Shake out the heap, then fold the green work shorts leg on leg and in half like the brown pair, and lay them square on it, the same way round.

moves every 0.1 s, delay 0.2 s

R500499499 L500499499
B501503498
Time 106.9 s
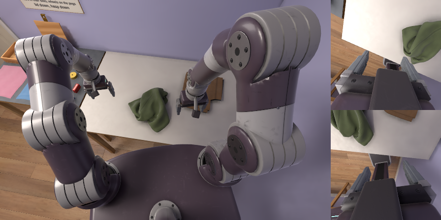C562 R527657334500600500599500513094e536540298 L419677367500600500599500513094e432568322 E492562

B505510494
B510520487
R497500500 B515530481
B519539476
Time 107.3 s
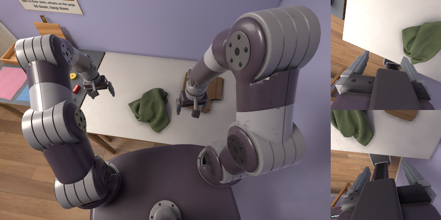C562 R526657335499600500599501513094e534540299 L418677368499600500599501513094e429568323 E492562

B523546471
B526552467
B528556465
B530558463
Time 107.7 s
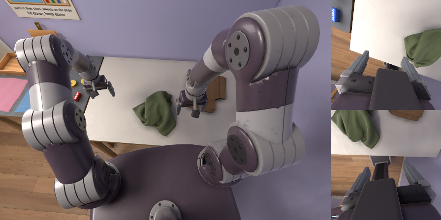C562 R527657334500600500599500513094e536540299 L419677367500600500599500513094e431568323 E492562

B531559462
B529558463
B527554466
B525550469
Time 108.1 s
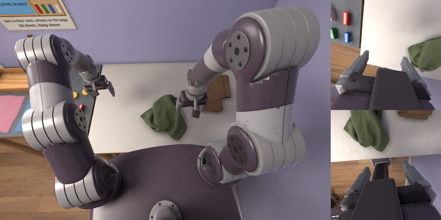C562 R527657334500600500599500513094e537540298 L419678367500600500599500513094e432568322 E492562

B521542473
B517535477
B513526484
B508516490
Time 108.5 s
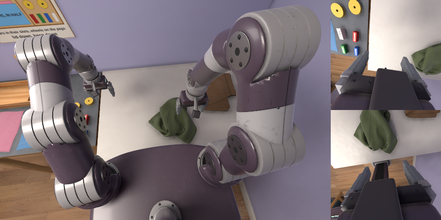C562 R528657334500600500599500513094e538540298 L420678367500600500599500513094e433568322 E492562

hold
hold
B500500500
E507496
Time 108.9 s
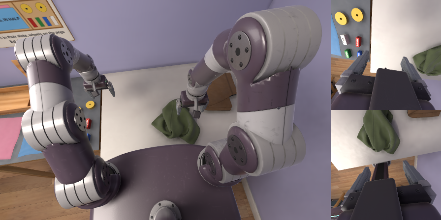C562 R528657334500600500599500513094e537540297 L420678367500600500599500513094e433568322 E492562

E522489
E534482
E533483
hold
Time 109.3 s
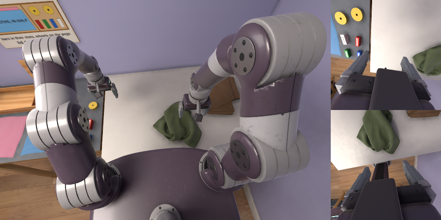C560 R534658331500600500600500506094e541541295 L428678372500600500600500506094e438569326 E496560

hold
hold
hold
hold
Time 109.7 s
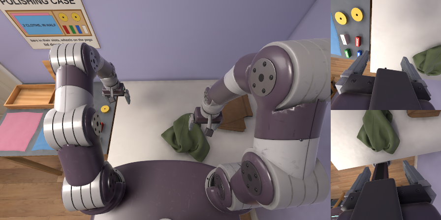C558 R541658328500600500600500499094e545541291 L438678376500600500600500499094e444569330 E500558

hold
R500500500
R501505505
R502511513501500500500
R503518522502500500500
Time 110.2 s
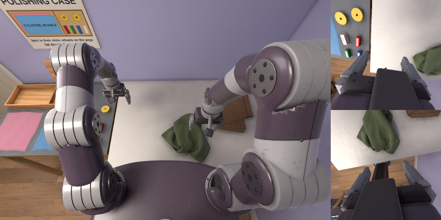C558 R541659328500600500600500499094e545542293 L438679376500600500600500499094e445569330 E500558

R503524529503500500500
R503526532503500500500
R503526532503500500500
R504526531503500500500
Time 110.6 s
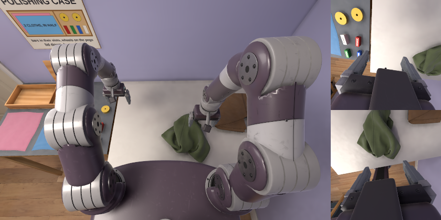C558 R542666337500600502600500499094e545547302 L438679376500600500600500499094e445569330 E500558

R504526531504500500500
R504526532504499500500
R503525533504499500500
R503526533504500500500
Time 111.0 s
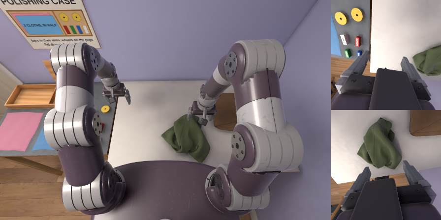C558 R544680353500600505600500499094e545561319 L438679376500600500600500499094e445569330 E500558

R503526532
R504526532503500500500
R504526532504500500500
R503525532504500500500
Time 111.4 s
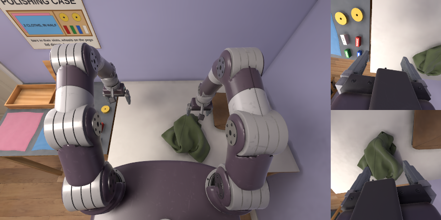C558 R545692367500600508600500499094e546574329 L438679376500600500600500499094e445569329 E500558

R503524531504500500500
R503520526
R502514518
R501506510502500500500
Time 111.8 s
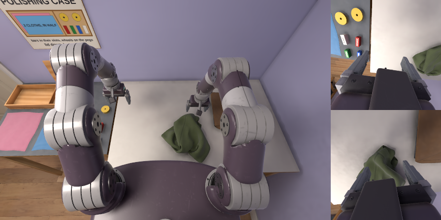C558 R546703380500599512600500499094e547588336 L438679376500600500600500499094e445569329 E500558

hold
hold
hold
hold
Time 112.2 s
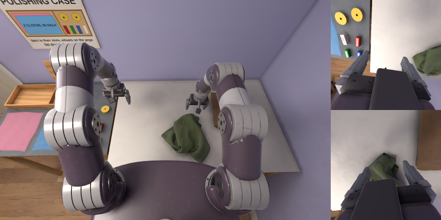C558 R547706384500599513600500499094e547590337 L438679376500600500600500499094e445569329 E500558

hold
hold
R500498498
hold
hold
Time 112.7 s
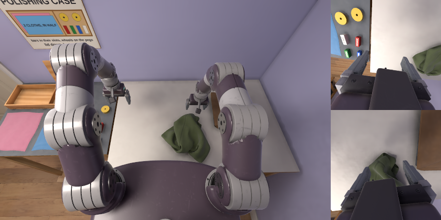C558 R547706384500599514600500499094e547590337 L438679376500600500600500499094e445569329 E500558

hold
R500501500
R499503499
R498503499
R497504499
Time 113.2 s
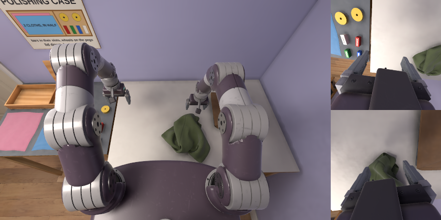C558 R547706384500599514600500499094e547591337 L438679376500600500600500499094e445569329 E500558

R497504499
R498504498
R498504498
R497504498
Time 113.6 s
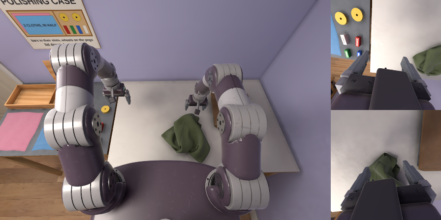C558 R545708384500599514600500499094e546592337 L438679376500600500600500499094e445569329 E500558

R497504499
R497504499
R498504499
R498504499
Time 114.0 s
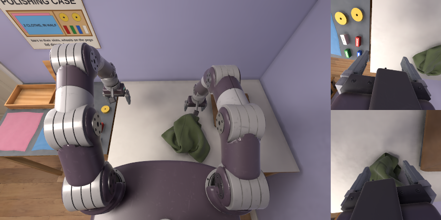C558 R544710384500599514600500499094e545594338 L438679376500600500600500499094e445569329 E500558

R498504499
R497504498
R498504498501499499500
R498504499
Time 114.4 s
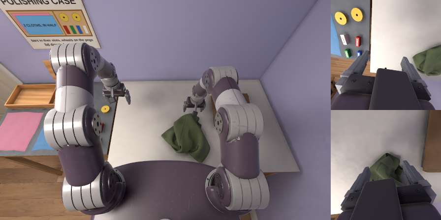C558 R543713384500599514600500499094e545596338 L438679376500600500600500499094e445569329 E500558

R498505499500500500500
R499505499
R499504499
R499504499
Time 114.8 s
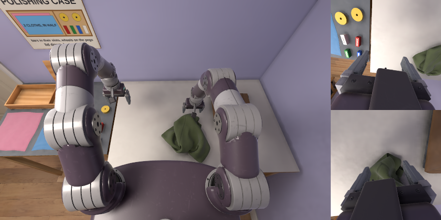C558 R542715384500599514600500500094e544598338 L438679376500600500600500499094e445569329 E500558

R499505499
R499505498
R499504498
R499504499
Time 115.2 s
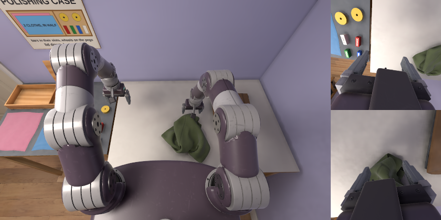C558 R542718383500599514600500500094e543600339 L438679376500600500600500499094e445569329 E500558

R499505499
R500505499
R501504498
R501504498
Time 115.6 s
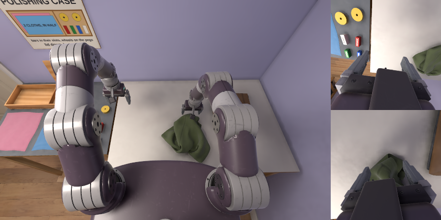C558 R541720383500599514600500500094e543603339 L438679376500600500600500499094e445569329 E500558

R500505499
R500505499
R500504499
R500505498
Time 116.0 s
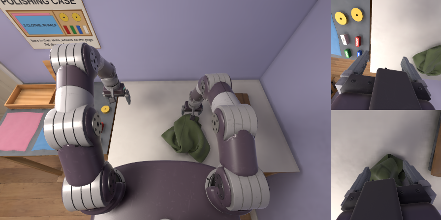C558 R541722383500599514600500500094e543605339 L438679376500600500600500499094e445569329 E500558

R500505499
R500504499
R501504499
R501505499
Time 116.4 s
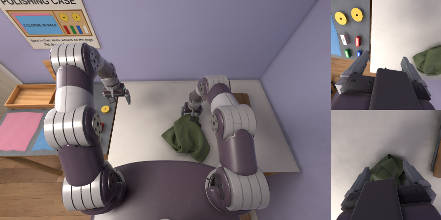C558 R541725383500599514600500500094e543607339 L438679376500600500600500499094e445569329 E500558

R500505499
R500504499
hold
hold
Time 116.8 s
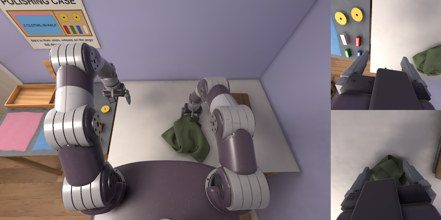C558 R541727383500599514600500500094e543609340 L438679376500600500600500499094e445569329 E500558

R500499499500500500476
hold
hold
hold
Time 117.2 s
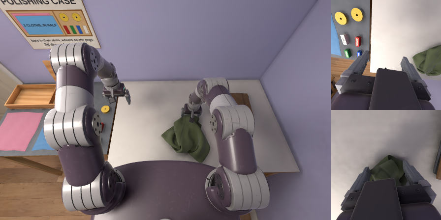C558 R541728383500599514600500500071e543610340 L438679376500600500600500499094e445569329 E500558

R500499499501500500490
R500499499501500500490
R501499499500500500490
R501499499500500500490
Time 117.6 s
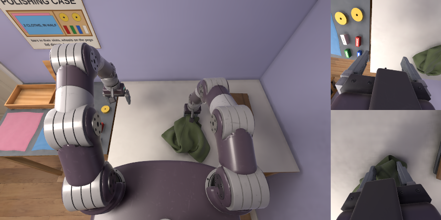C558 R541728383500599515600500500060e543609339 L438679376500600500600500499094e445569329 E500558

R500499499500500500497
hold
hold
R501499499500500500490
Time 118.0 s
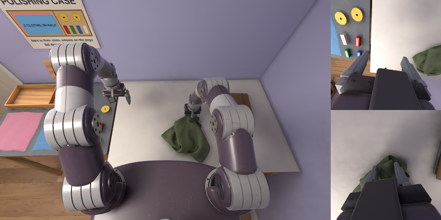C558 R541728383500599514600500500047e543610339 L438679376500600500600500499094e445569329 E500558

R501499499500500500490
R500499499500500500490
R500499499500500500490
R500499499500500500496
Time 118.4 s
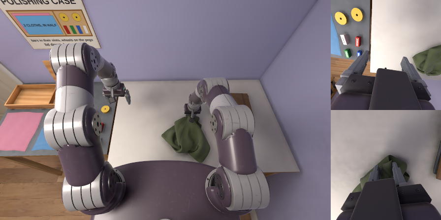C558 R541728383500599514600500500028e543610340 L438679376500600500600500499094e445569329 E500558

hold
R500499499500500500490
R501499499500500500490
R501499499500500500493
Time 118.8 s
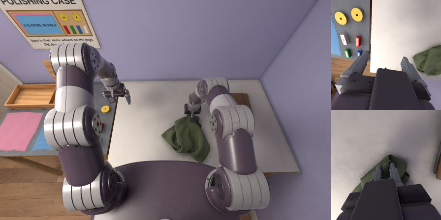C558 R541728383500599514600500500015e543610340 L438679376500600500600500499094e445569329 E500558

R500499499501500500493
hold
R500499499500500500500
hold
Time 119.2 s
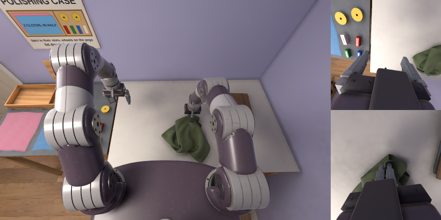C558 R541728383500599514600500500008e543609339 L438679376500600500600500499094e445569329 E500558

hold
hold
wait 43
R498490499501500500500
R495480498502500500500
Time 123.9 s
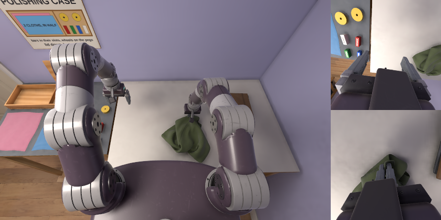C558 R541728383500599514600500500008e543609340 L438679376500600500600500499094e445569329 E500558

R492468496503500500500
R490460494503500500500
R488456494503500500500
R488456495503500500500
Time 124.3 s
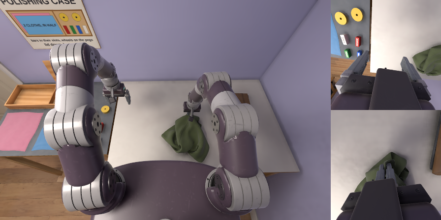C558 R538715381500598518600500500008e541597337 L438679376500600500600500499094e445569329 E500558

R489456495503500500500
R489456495504500500500
R489455495504500501500
R490455495504500501500
